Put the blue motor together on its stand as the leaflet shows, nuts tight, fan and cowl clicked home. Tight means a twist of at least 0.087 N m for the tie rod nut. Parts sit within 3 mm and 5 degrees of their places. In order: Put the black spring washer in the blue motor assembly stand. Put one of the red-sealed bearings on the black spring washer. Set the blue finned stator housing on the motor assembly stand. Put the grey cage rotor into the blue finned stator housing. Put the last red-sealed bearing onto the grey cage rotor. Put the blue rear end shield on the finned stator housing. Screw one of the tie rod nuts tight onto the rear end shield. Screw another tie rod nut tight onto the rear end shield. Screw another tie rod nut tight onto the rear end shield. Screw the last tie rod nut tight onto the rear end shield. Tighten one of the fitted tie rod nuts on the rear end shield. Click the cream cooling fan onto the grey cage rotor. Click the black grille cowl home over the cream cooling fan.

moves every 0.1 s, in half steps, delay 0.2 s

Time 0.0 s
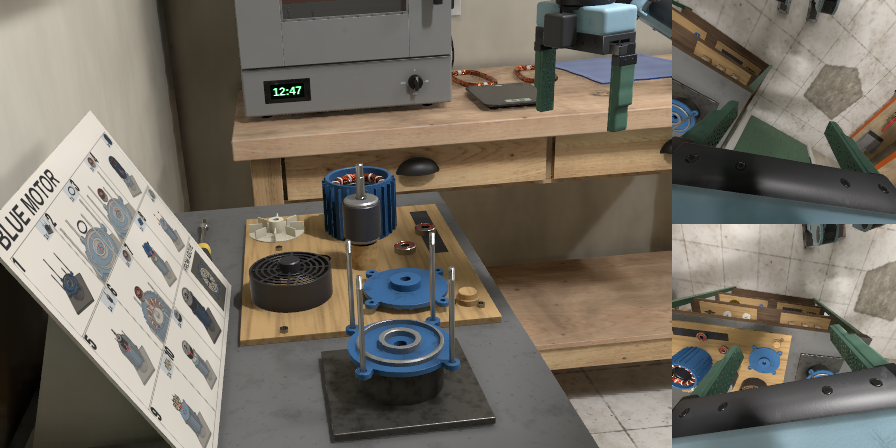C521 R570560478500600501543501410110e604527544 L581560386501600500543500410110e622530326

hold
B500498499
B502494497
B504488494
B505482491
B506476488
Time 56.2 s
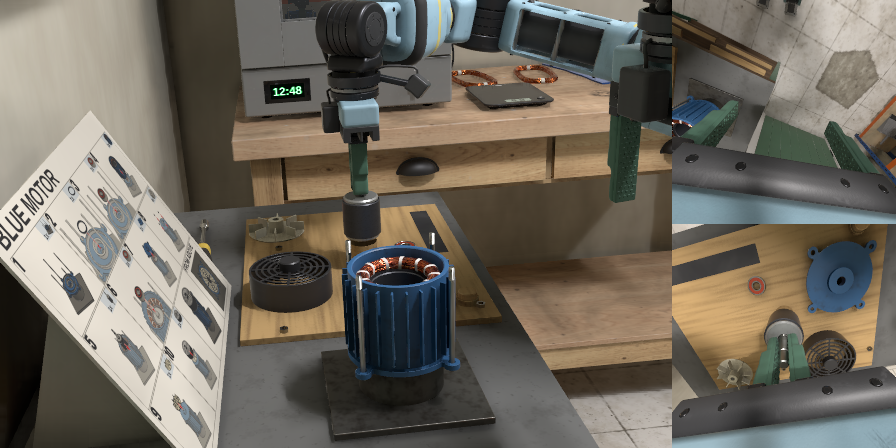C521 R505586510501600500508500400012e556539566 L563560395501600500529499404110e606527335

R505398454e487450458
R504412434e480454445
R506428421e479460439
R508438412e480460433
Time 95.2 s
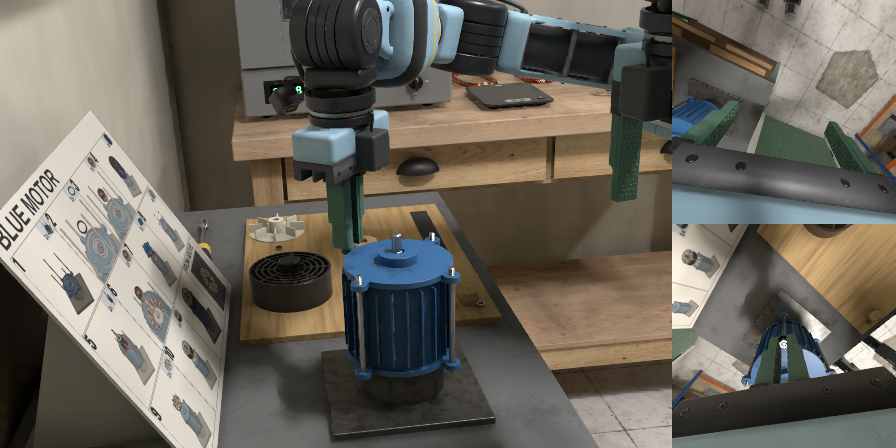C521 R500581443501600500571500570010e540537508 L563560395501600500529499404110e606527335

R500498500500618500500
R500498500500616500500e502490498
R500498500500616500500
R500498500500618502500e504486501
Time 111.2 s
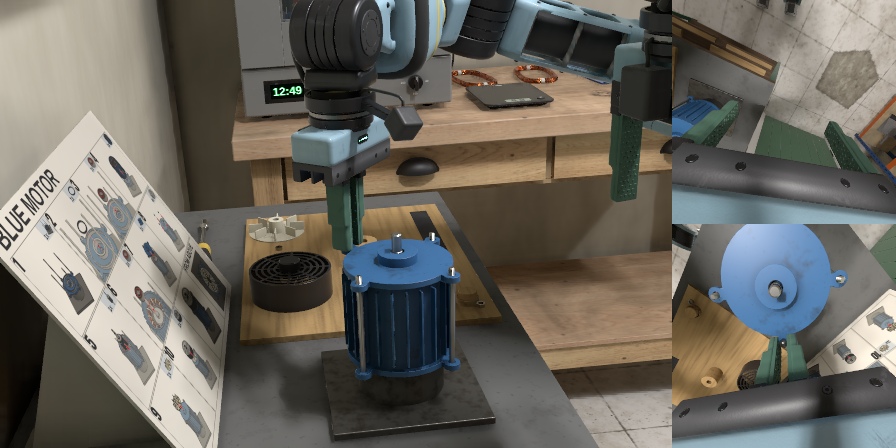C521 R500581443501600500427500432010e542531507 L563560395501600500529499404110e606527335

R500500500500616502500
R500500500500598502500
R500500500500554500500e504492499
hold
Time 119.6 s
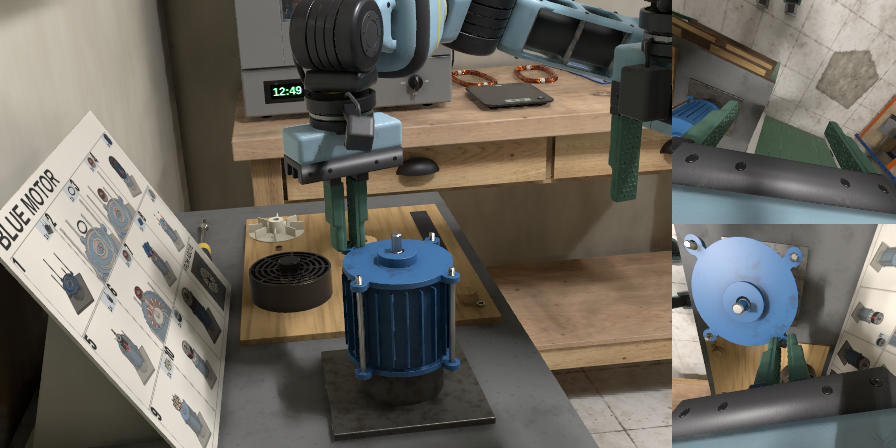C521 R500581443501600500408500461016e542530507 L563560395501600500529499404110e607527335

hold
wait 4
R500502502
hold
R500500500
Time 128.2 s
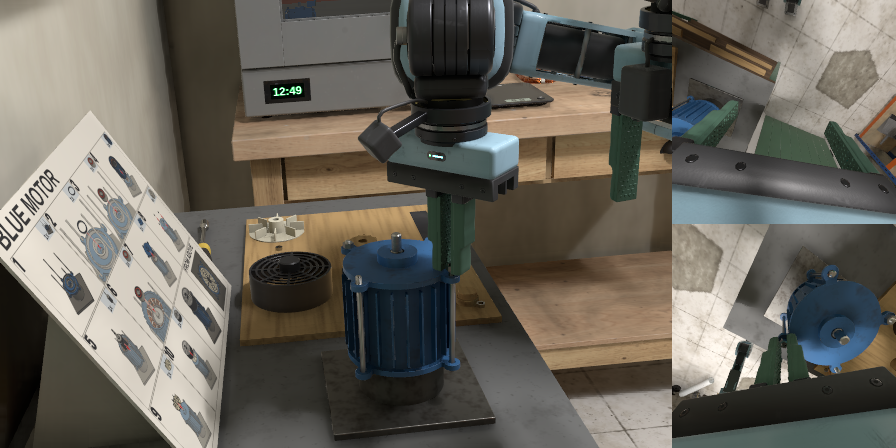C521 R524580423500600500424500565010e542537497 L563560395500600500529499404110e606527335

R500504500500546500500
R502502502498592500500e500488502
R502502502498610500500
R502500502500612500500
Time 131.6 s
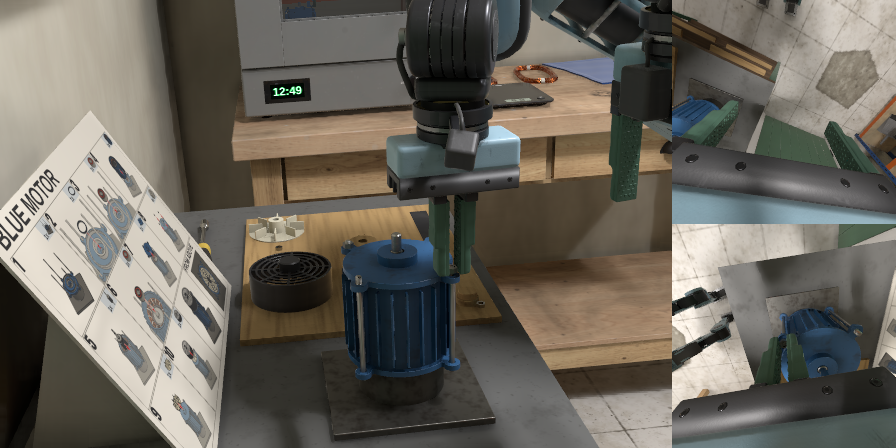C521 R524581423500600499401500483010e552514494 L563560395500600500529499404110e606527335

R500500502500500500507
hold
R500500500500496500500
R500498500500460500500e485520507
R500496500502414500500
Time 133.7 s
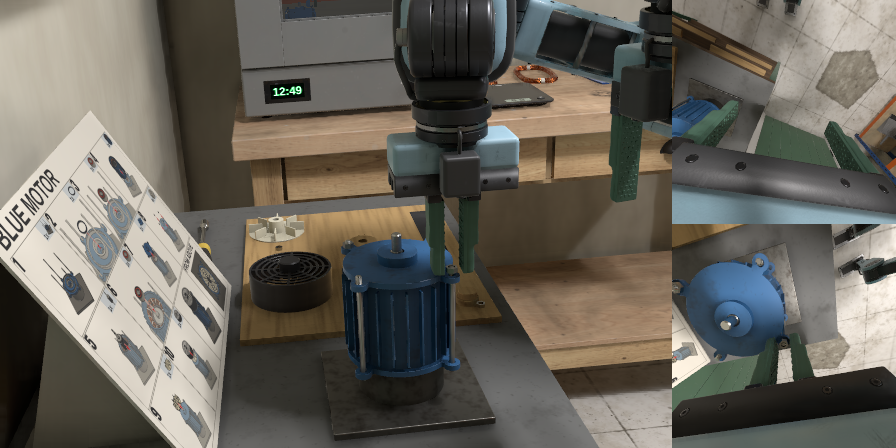C521 R524580423500600499597500526017e543531498 L563560395500600500529499404110e606527335

R500500498500384502500
R502502500500384500500e496514499
R500500502500384500500
R500500500500384500500e498508500
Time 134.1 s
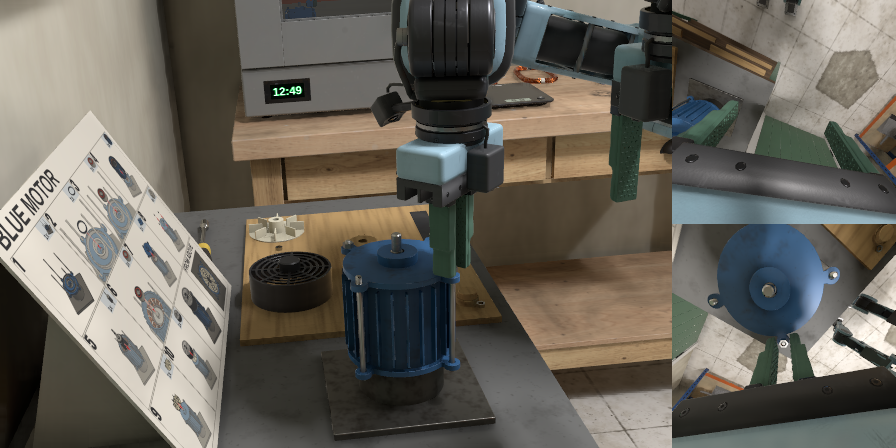C521 R524580423500600500545500590017e543534497 L563560395501600500529499404110e606527335

R500500498500384500500
R500500500500384500500
R500502500500414500500e498506502
R500502500500460500500
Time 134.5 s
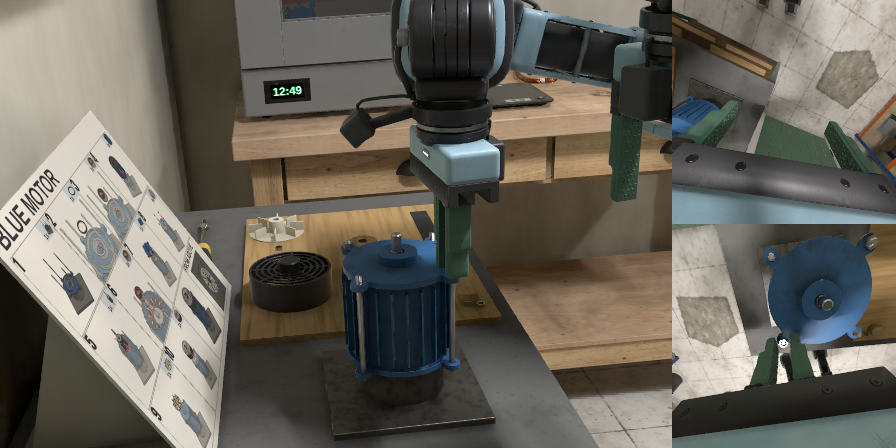C521 R524580423500600500460500592017e542537497 L563560395500600500529499404110e606527335

hold
hold
R500500500500500500491
hold
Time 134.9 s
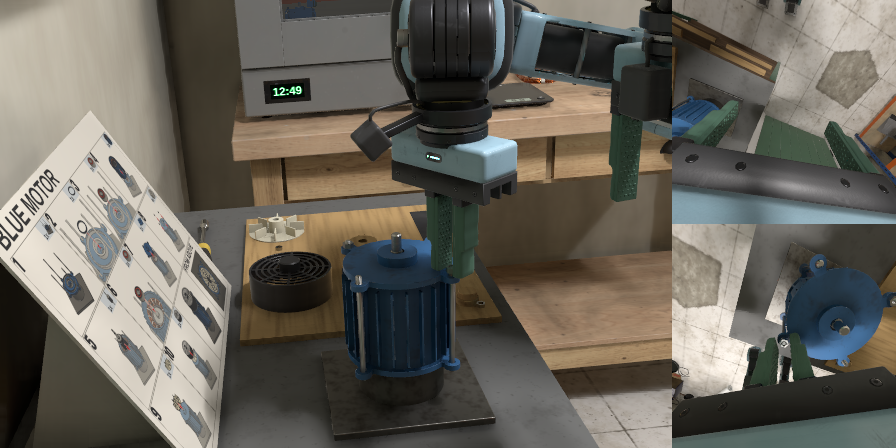C521 R524581423501600500436501577017e542537497 L563560395501600500529499404110e606527335

hold
hold
hold
R500498500500530500497
R500500500500578500500
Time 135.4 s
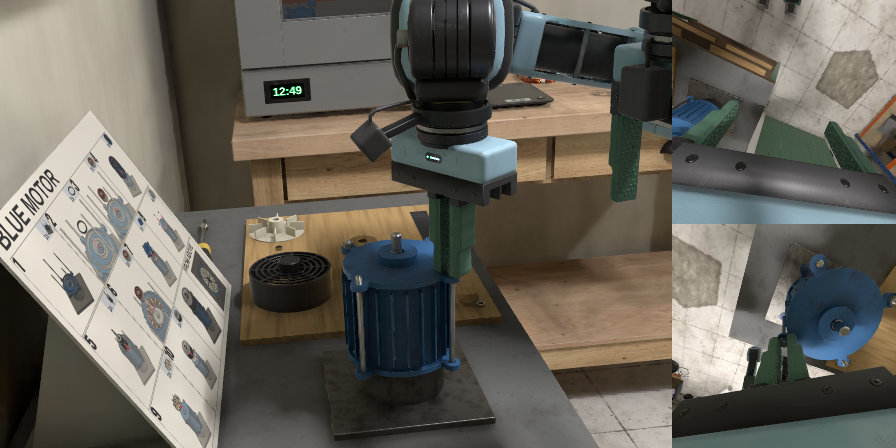C521 R524581423501600500436501577010e542537497 L563560395501600500529499404110e606527335

R500500500500608500500e503490503
R500498500500616500500
R500498500500616500500e505484503
R500498500500616500500
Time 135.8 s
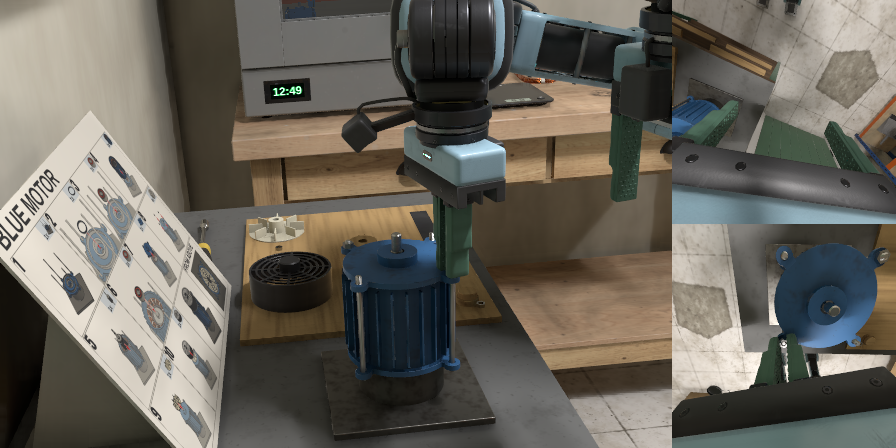C521 R524581423501600500490500599010e542535497 L563560395500600500529499404110e607527335

R500498500500616500500e505486503
R500498502500616500500
R500498502500616500500e504486499
R500498502500618500500
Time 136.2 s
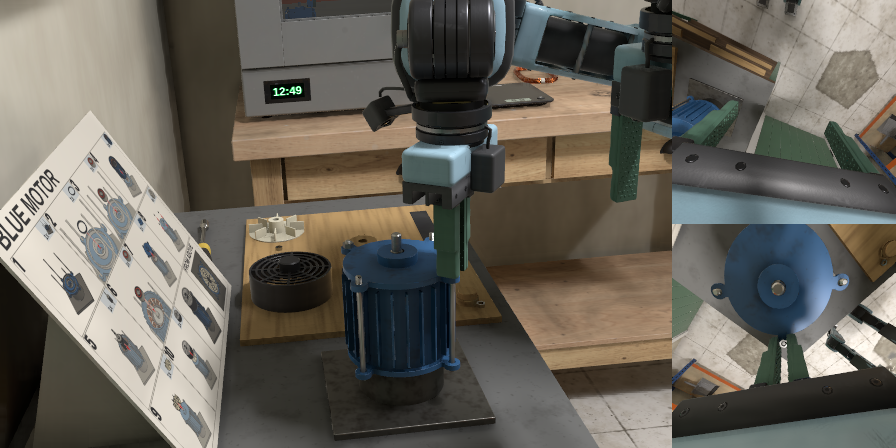C521 R524581423501600499569500572010e543533497 L563560395501600500529499404110e607527335

R500498502500618500500e506482499
R500498502500616500500
R500498502502616500500e510478498
R500498502500616500500
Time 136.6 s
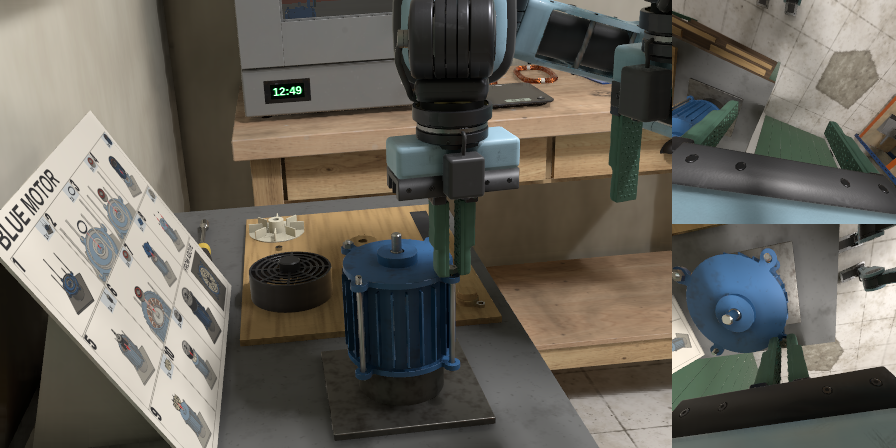C521 R524581423500600499600500493010e544529497 L563560395501600500529499404110e607527335

R500498502500616500500e508482498
R500498502500616498500
R502498502500616500500e510480498
R502498502500616500500
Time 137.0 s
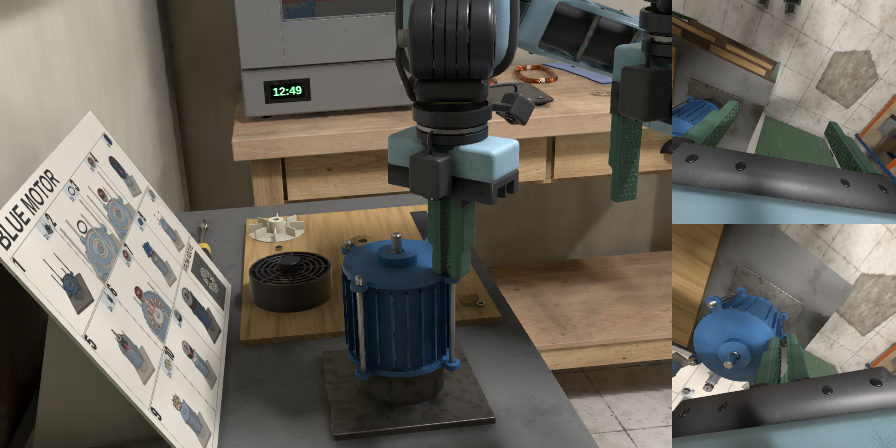C521 R524581423500600500559500419010e546526497 L563560395501600500529499404110e606527335

R502498502500616500500e513474495
R502498502500618500500
R502498502500616500500e513476495
R502498500498616500500
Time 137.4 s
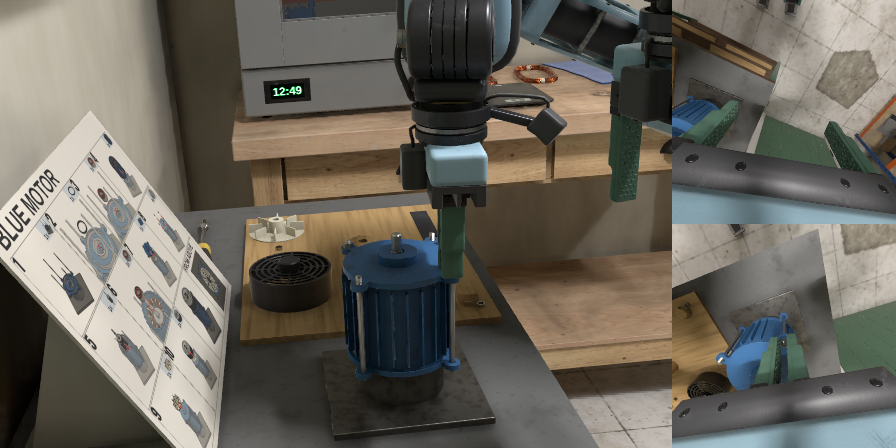C521 R524581423500600500476500403010e548521496 L563560395501600500529499404110e606527335

R502498500498616500500e515476493
R500498500500616500500
R500498500500586500500
R500498500500540500500
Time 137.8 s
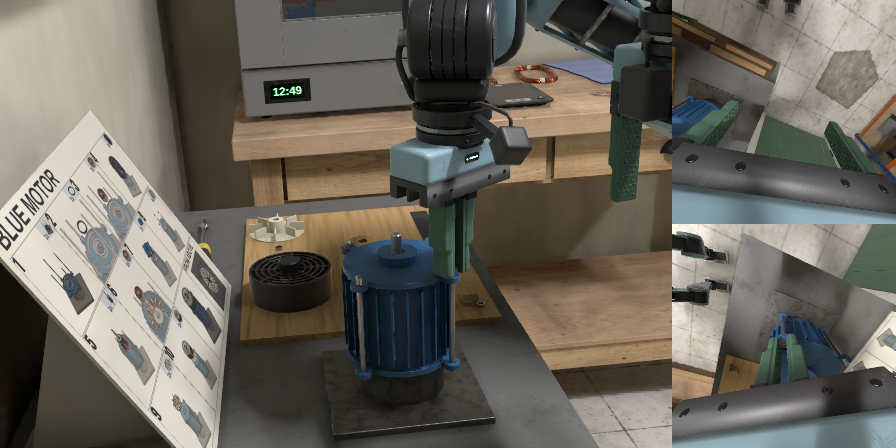C521 R524581423500600500410500456010e551516494 L563560395501600500529499404110e606527335

hold
hold
hold
hold
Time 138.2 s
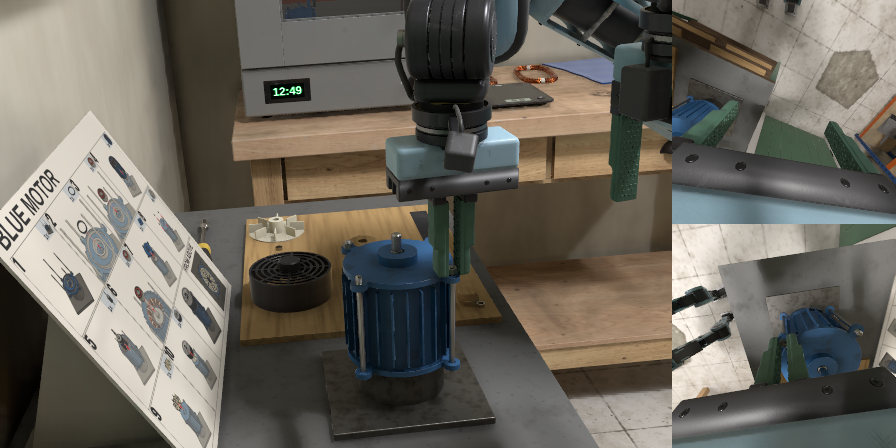C521 R524581423501600500401501483010e551516494 L563560395501600500529499404110e606527335

R500496500
hold
hold
R500496500498500500507
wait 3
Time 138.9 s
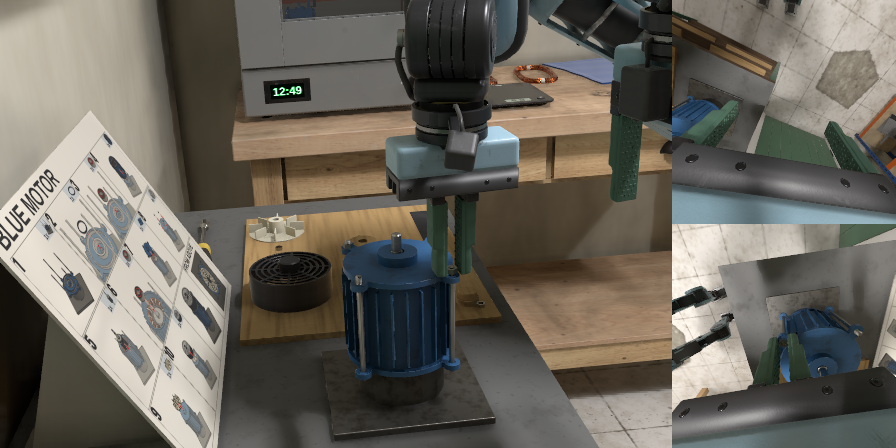C521 R524580423500600499401500483017e551515495 L563560395501600500529499404110e606527335

R500502500502488500500
R500502500502446500500e496508499
R500500500500406500500
R500500500500388500500e488518509
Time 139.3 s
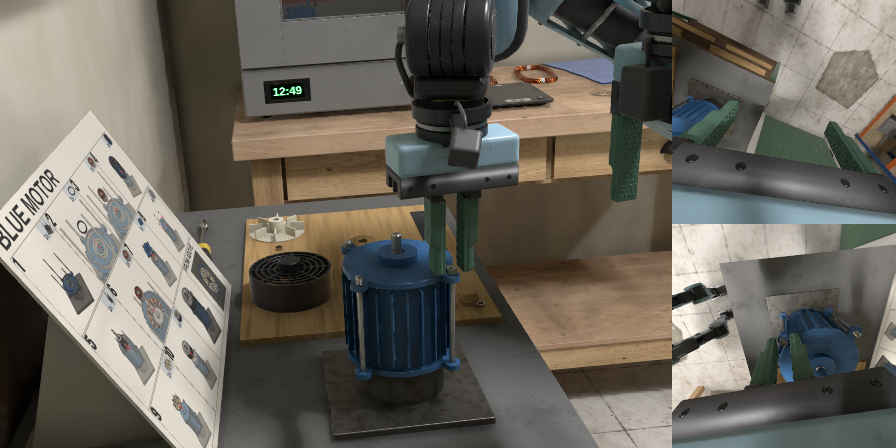C521 R524580423501600500406501466017e551516494 L563560395501600500529499404110e606527335

R500502500500384500500
R500500498500384500500
R500500500502384500500e489522504
R500500500502384500500
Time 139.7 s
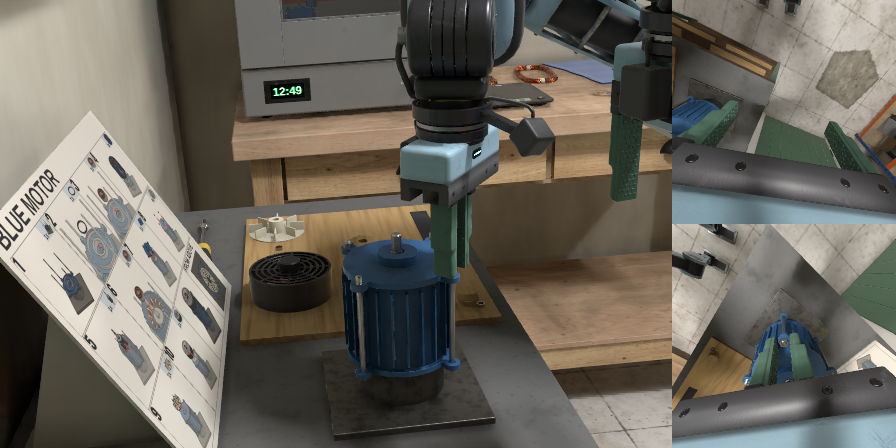C521 R524580423500600499464500407017e548521496 L563560395501600500529499404110e606527335

R502500500500384500500e492514502
R500502500500384500500
R500500500500382500500
R500500500502384500500e494518501
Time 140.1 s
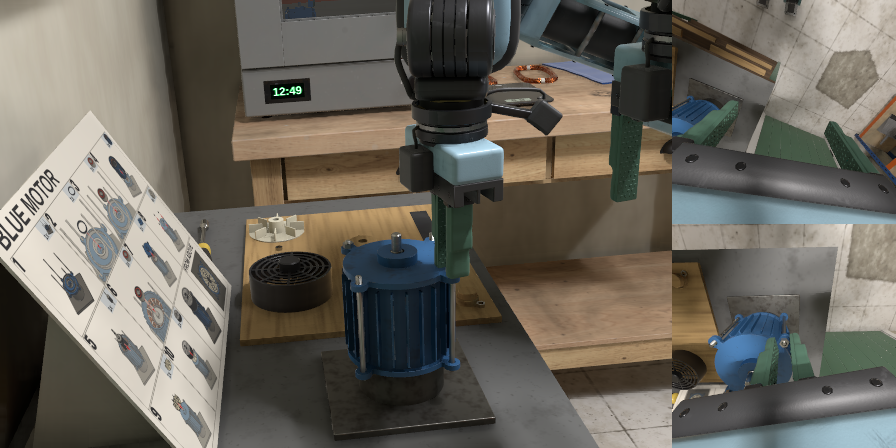C521 R524580423500600499548499412017e546525497 L563560395501600500529499404110e606527335

R500500500500384500500
R500500500500384500500e494514501
R500500500500384500500
R500500500500384502500
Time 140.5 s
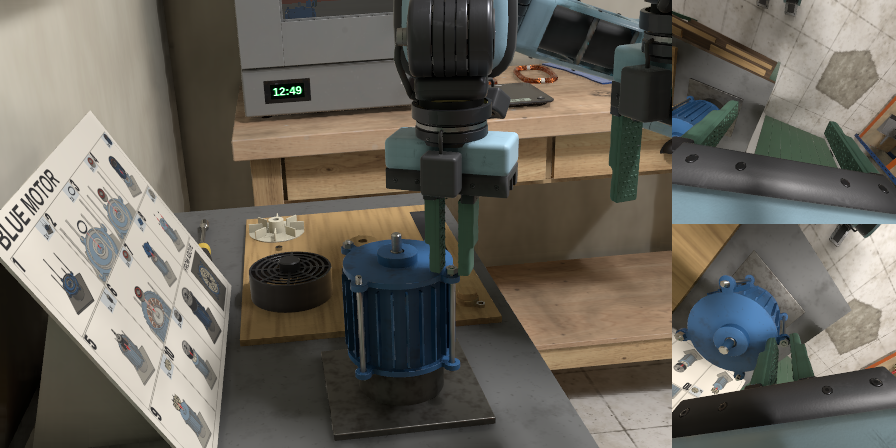C521 R524580423501600499598499480017e544529497 L563560395500600500529499404110e606527335

R500502500502384500500e498512498
R500500500502384500500
R502500500500382500500
R500500500500382500500e497512503
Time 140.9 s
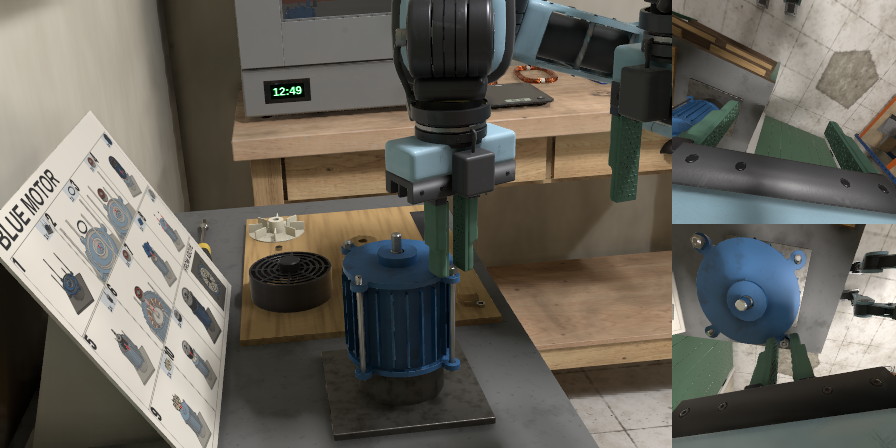C521 R524580423501600500578499562017e543532497 L563560395501600500529499404110e606528335

R500500500500384500500
R500500500500384500500e498508498
R500502500500384500500
R500500500500384500500
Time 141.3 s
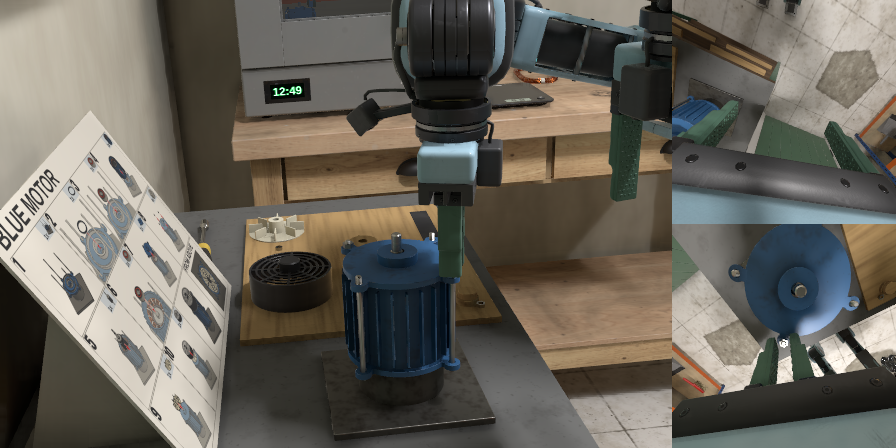C521 R524580423501600500502500600017e542535497 L563560395501600500529499404110e606527335

R500500500500394500500e498508500
R500500500500436500500
hold
R500502500500498500500
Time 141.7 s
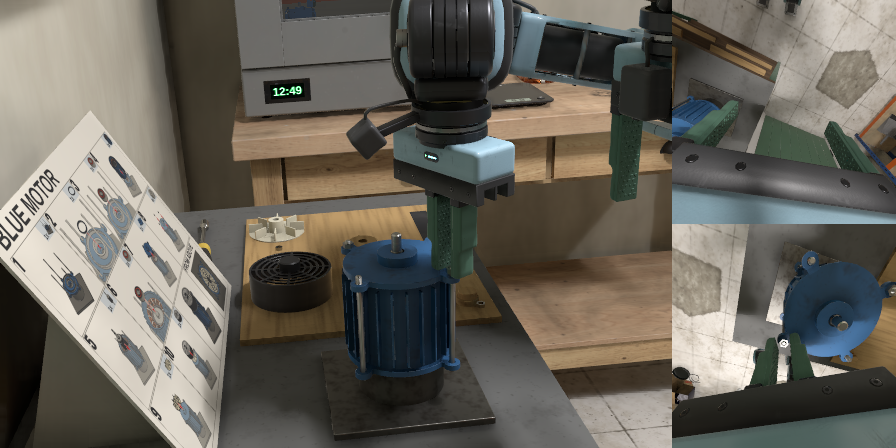C521 R524580423501600500437500577017e542537497 L563560395500600500529499404110e606527335

hold
R500500500500500500491
hold
hold
hold
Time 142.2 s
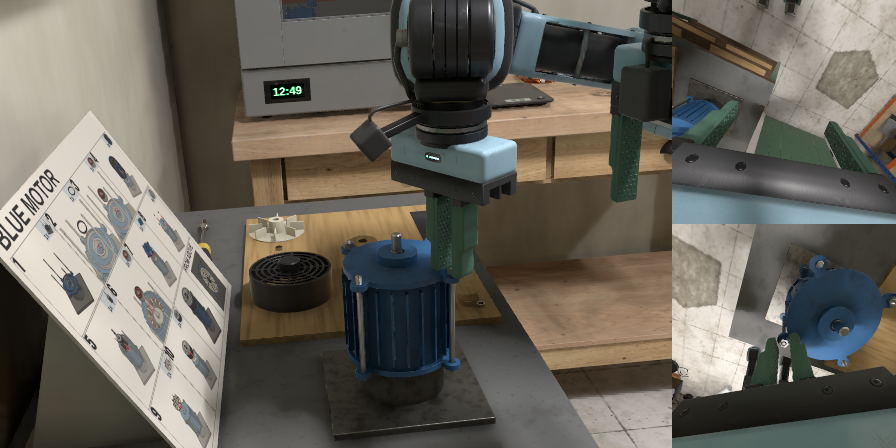C521 R524580423501600500436500577010e542537497 L563560395501600500529499404110e606527335

R500500500500512500497
R500500500500554500500
R500500500500594500500e502492500
R500500500500612500500
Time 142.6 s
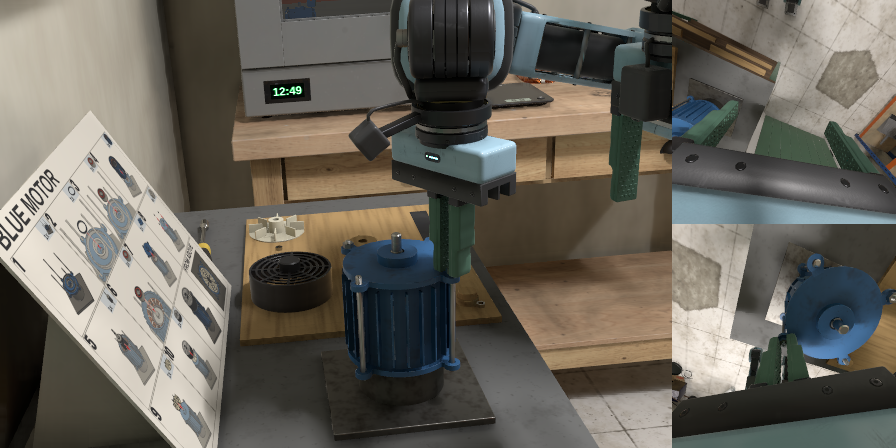C521 R524580423501600500450500586010e542537497 L563560395501600500529499404110e606527335

R500500500500616500500e504484501
R500500500500618500500
R500500500500618502500
R500500500500616500500e504486501
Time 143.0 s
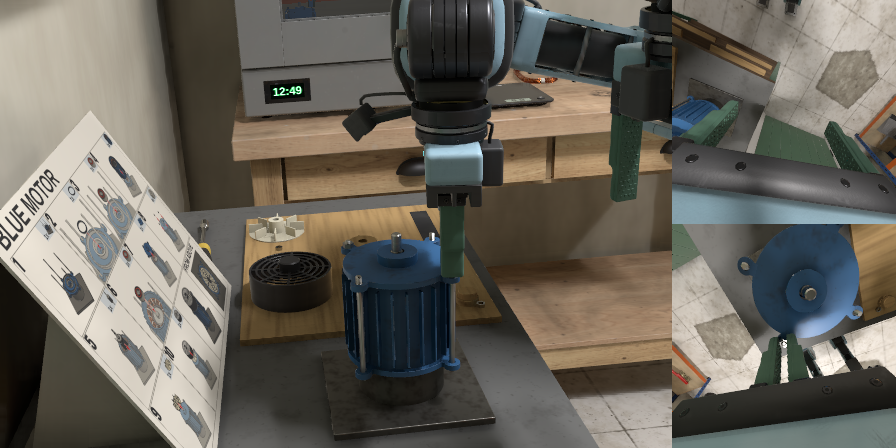C521 R524580423501600500533500595010e543534497 L563560395500600500529499404110e606527335

R500500500500616500500
R500500500500616500500e506482501
R500500502500616500500
R500500502500616500500
